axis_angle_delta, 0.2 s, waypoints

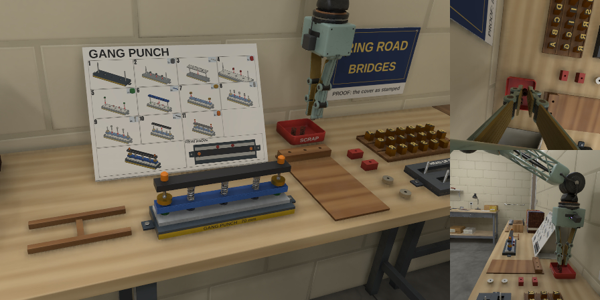R 1060 7 89, -1 0 -100, -100 -1 1, 13. Camera 142 645 533, 81 -33 -48, -35 -94 6

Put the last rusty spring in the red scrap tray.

position: 0.5 -0.3 -0.6; rotation: -0.22 -0.97 -0.02 0.9; gripper: 0.0
